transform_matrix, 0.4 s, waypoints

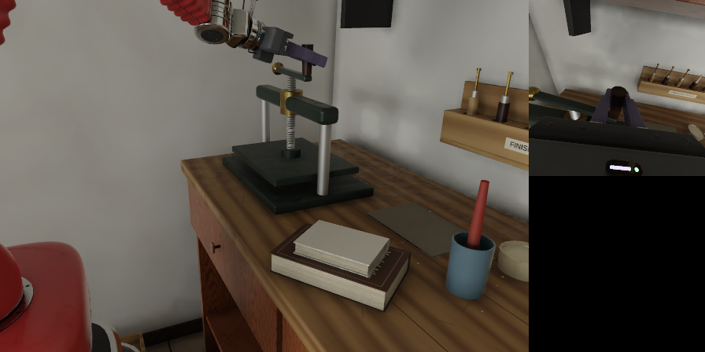R 737 302 334, 94 7 -34, 7 -100 0, 26. Camera 220 -594 429, 36 86 -35, 92 -39 -1
matrix: 0.342 0.074 0.937 0.737 0.028 -0.997 0.069 0.302 0.939 0.002 -0.343 0.334; gripper: 0.026

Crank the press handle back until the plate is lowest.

matrix: 0.341 0.182 0.922 0.649 0.069 -0.983 0.168 0.360 0.937 0.006 -0.348 0.333; gripper: 0.022
